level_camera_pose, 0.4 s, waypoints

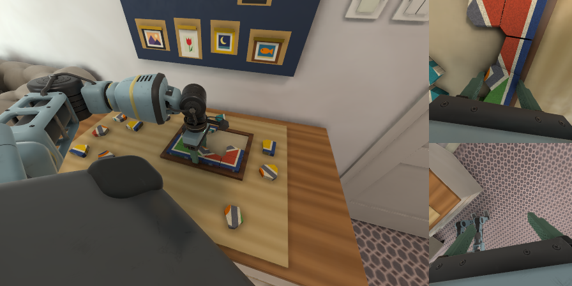R 489 145 -209, 0 100 0, 73 0 -68, 110. L -54 442 387, 1 100 1, -32 1 -95, 66. Base. Head 43 46. Camera 478, 0 71 70, 100 0 0
R622536198500600500573500432110 L487610347501600501468501405066 B500500500 E500500

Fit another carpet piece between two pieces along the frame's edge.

L487610347501600501469501405071
